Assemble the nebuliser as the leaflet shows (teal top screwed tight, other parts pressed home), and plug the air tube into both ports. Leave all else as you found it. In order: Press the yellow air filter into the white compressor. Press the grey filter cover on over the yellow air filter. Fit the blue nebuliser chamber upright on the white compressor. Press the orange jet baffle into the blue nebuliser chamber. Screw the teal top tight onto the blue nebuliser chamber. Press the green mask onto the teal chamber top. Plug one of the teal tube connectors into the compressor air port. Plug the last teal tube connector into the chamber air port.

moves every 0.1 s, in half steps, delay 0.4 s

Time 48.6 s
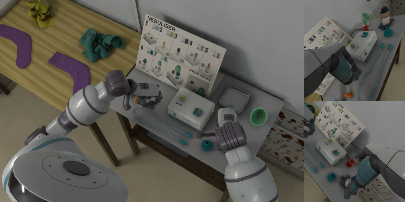C561 R541805382500600500522500598119t521486652i530630654m506630655e569797257 L471831430500600500407500463010t521463652i524420654m509446580e349829384

L557480510
L557478510
L557476512
L565472513e578496526
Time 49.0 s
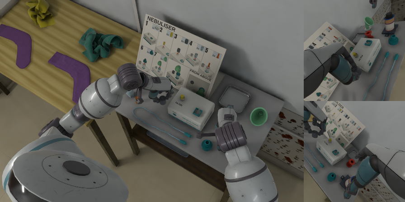C561 R541804382500600500522500598119t521486652i530630654m506630655e569797257 L483826432499600499407499462011t521463652i524420654m509444578e363829393

L571472514498500500500e582494524
L551490510
L524510504
L502516500
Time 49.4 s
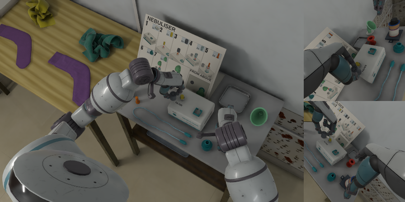C561 R541805382500600500522500598119t521486652i530630654m506630655e569797257 L495821435499600499407499462011t521463652i524420654m509444578e376828399

L498504500t505467487
hold
hold
hold
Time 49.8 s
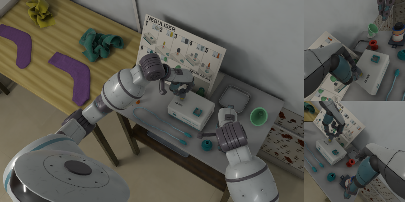C561 R541805382500600500522500598119t521486652i530630654m506630655e569797257 L504821437499600498407498462011t521463652i524420654m509444578e388827402

hold
L498502500502500498500
L496504498504500496500
L496508498504500496500
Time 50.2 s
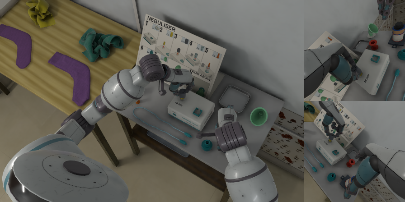C561 R541805382500600500522500598119t521486652i530630654m506630655e569797257 L504821437499600498407499462011t522463652i524419654m509444578e387827402

L498508500
L498512500502500498500
L498514500
L500514500
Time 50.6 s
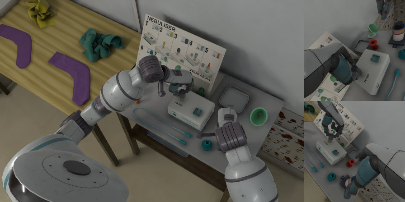C561 R541805382500600500522500598119t521486652i530630654m506630655e569797257 L503821436501600500407501462011t522463652i524419654m509444578e386828401

L500510500
L500512500
L500512500
L500512500
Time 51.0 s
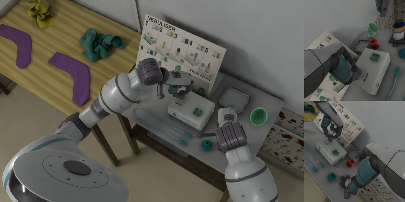C561 R541805382500600500522500598119t521486652i530630654m506630655e569797257 L503824436502600501407502462011t522463652i524419654m509444578e384829399

L500512500
L500512500t506468488
L500512500
L500512500
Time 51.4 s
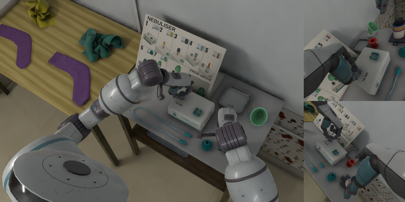C561 R541805382500600500522500598119t521486652i530630654m506630655e569797257 L503826437502600501407502462011t522463652i524419654m509444578e383830398

L500510500
L500506500
hold
hold
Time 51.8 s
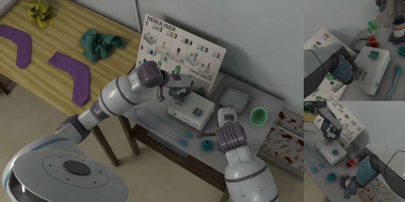C561 R541805382500600500522500598119t521486652i530630654m506630655e569797257 L503829437502600501407502462011t524463652i524419654m509444578e382830397

L500510500
L500518498
L500526498
L500534500
L500540500t502468488
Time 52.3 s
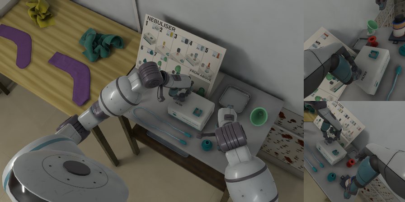C561 R541805382500600500522500598119t521486652i530630654m506630655e569797257 L503829437502600502407503462011t524463652i524419654m509444578e382831397

L500544500
L500544500
hold
hold
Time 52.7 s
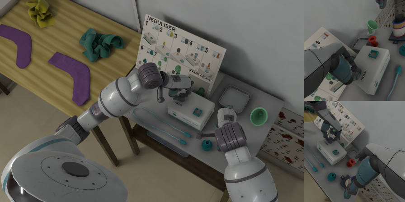C561 R541804382500600500522500598119t521486652i530630654m506630655e569797257 L503830437503600502408504462010t524462652i524419654m509444578e381831396

hold
L500532500t501476492i504526491
L500522500t500492498i501509498
L500512500t500501500i500501500
L500502500i500501500
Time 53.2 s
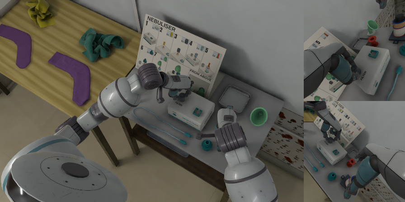C561 R541805381500600500522500598119t521486652i530630654m506630655e569797257 L503830437504600502408504462010t523462652i523419654m509444578e381831396

L500500500i500501500
Lt501500500i501500500
Lt500502500i500498500
Lt500503500i500498500
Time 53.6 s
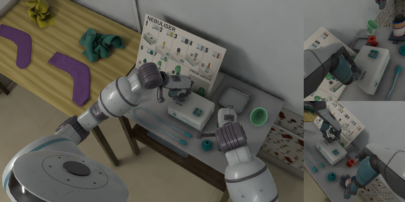C561 R541805382500600500522500598119t521486652i530630654m506630655e569797257 L503830436503600502408503462012t523463652i523417654m509444578e381831397

Li500498500
Lt500501500
Lt500502500m500501504
Lt499503501m500502509
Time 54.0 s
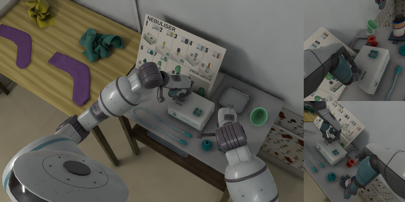C561 R541804382500600500522500598119t521486652i530630654m506630655e569797257 L503830436502600501407503462015t523465652i523415654m509444578e382831397

Lt499504501i499500500m500502509
Lm500500508
L500498500t499503500i499497500m500500506
L500488500t499506500i499494500m500500503
L496476502t499509500i499491500m500500502
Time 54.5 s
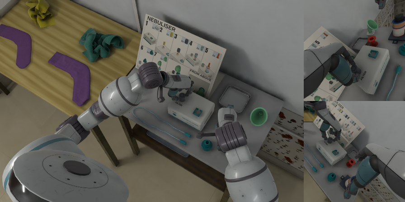C561 R541804382500600500522500598119t521486652i530630654m506630655e569797257 L503830436502600501407502462018t523468652i523414654m509445583e381831397

L479466506t500508500
L459462513
L428474523e448488504
L404488529e422488494
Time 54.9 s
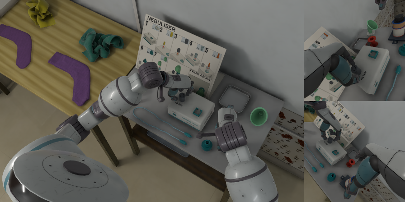C561 R541804382500600500522500598119t521486652i530630654m506630655e569797257 L503829436502600501407502462024t522473653i522411655m509446592e382830397

L393498532498500502500e409484489
L391498534e407478487
L393502534e409478481
L393502532e413480477
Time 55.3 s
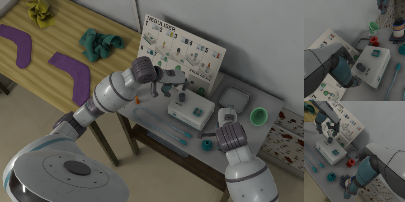C561 R541805382500600500522500598119t521486652i530630654m506630655e569797257 L495822439502600502407503462035t521480653i521404654m509446592e376828400

L393500532e420480474
L393502532500500504500e424480472
L397512532e432484467
L406524529
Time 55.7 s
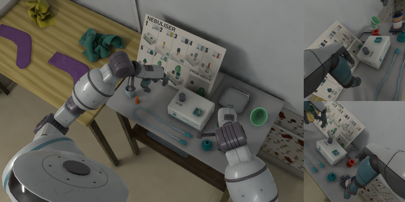C561 R541805382500600500522500598119t521486652i530630654m506630655e569797257 L472822446502600501407502462035t521481653i521404654m509446592e357824396

L430538521
L457544513
L481542507
L494534504
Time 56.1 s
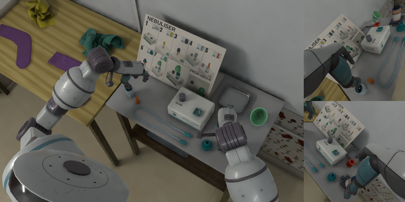C561 R541804382500600500522500598119t521486652i530630654m506630655e569797257 L450822452501600501407501463035t521481653i521404654m509446592e341821389

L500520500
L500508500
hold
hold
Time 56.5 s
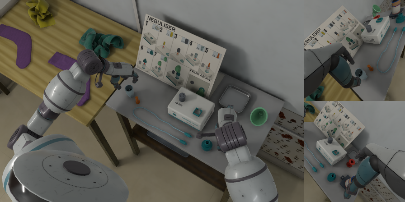C561 R541805382500600500522500598119t521486652i530630654m506630655e569797257 L440831455501600500407501462035t521481653i521404654m509446592e334821382

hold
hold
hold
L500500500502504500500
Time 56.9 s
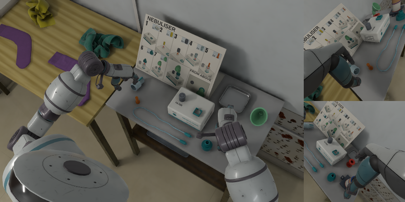C561 R541805382500600500522500598119t521486652i530630654m506630655e569797257 L440833456500600500407501462035t521481653i521404654m509446592e334822381

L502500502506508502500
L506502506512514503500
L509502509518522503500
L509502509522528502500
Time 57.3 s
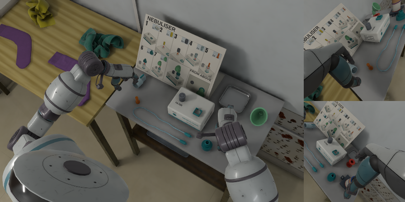C561 R541805382500600500522500598119t521486652i530630654m506630655e569797257 L440833456500600500407501462035t521481653i521404654m509446592e334822381

L509502509524530502500
L507502511526530502500e492494499
L507502511526530500500e490494497
L507502511524530498500e488494493
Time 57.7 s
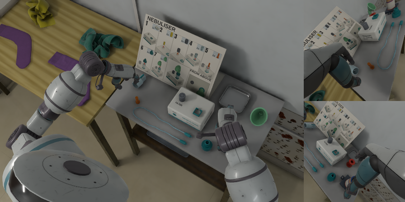C561 R541805382500600500522500598119t521486652i530630654m506630655e569797257 L441833457499600508404501472035t521481653i521404654m509446592e333820382

L507504511524530496500e487492493
L507504513525530494500e485494493
L505504512525530494500e485494493
L505502512525530494500e488496493
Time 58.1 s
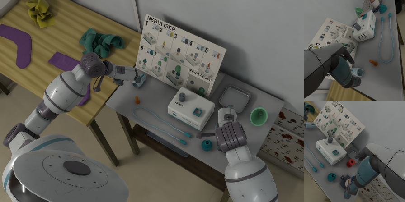C561 R541805382500600500522500598119t521486652i530630654m506630655e569797257 L442834460502596526400503494035t521481653i521404654m509446592e330818383

L505502512525530494500
L505506512523530492500
L505504514523530490500
L505506514523530488500
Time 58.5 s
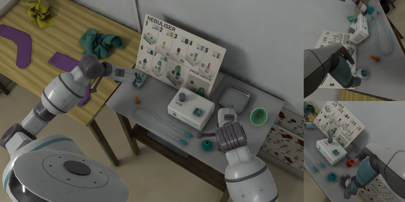C561 R541805382500600500522500598119t521486652i530630654m506630655e569797257 L444834463512590542402506517035t521481653i521404654m509446592e327816382

L503508512521528488500
L503516510517522489500
L501524508513516493500
L502530504506510496500
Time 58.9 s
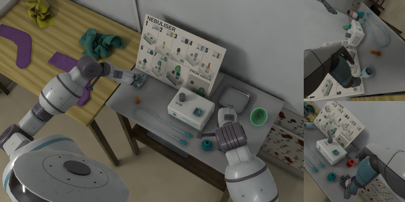C561 R541805382500600500522500598119t521486652i530630654m506630655e569797257 L446834466528581552408506539035t521481653i521404654m509446592e325816380

L500530500
L500520500
L500508500
hold
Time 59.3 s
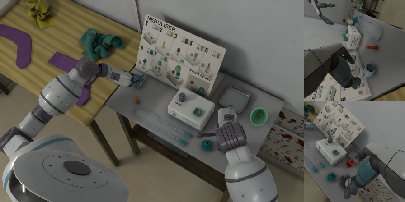C561 R541805382500600500522500598119t521486652i530630654m506630655e569797257 L448837468542571556417507555035t521481653i521404654m509446592e326817378

hold
L500512500
L500524500
L500538502500502500500
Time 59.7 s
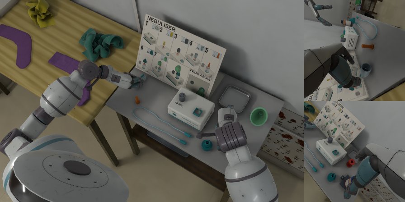C561 R541805382500600500522500598119t521486652i530630654m506630655e569797257 L448841469544571556418507556035t521481653i521404654m509446592e327819377

L500542502
L500540500
L500532498
L500516500
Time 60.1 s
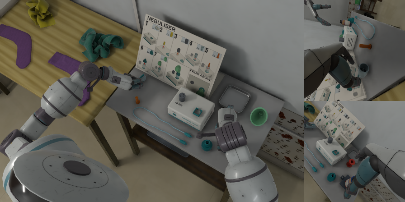C561 R541805382500600500522500598119t521486652i530630654m506630655e569797257 L448844469544571555418507556035t521481653i521404654m509446592e327819376

L500506500
hold
hold
Lt500497500i500502500
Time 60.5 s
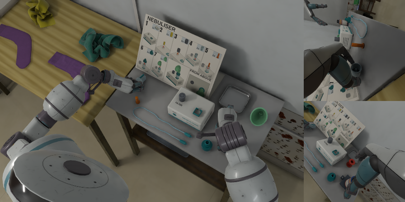C561 R541805382500600500522500598119t521486652i530630654m506630655e569797257 L448852469544571555418507557035t521481653i521404654m509446592e328822374

Lt500494500i501505500
hold
Lt500496500i501505500
Lt500497500i500504500
Lt500497500i500504500
Lt500497500i500504500
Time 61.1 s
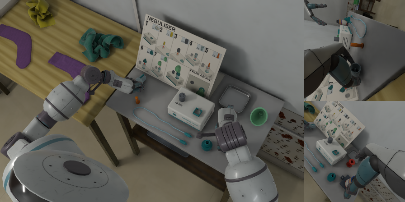C561 R541805382500600500522500598119t521486652i530630654m506630655e569797257 L448852469544571555418507557031t521478653i522406655m509446592e329822374

Lt500497500i500504500
Lt500497500i501504500
Lt500501500i500501500
Lt501488497i502513497m500500499
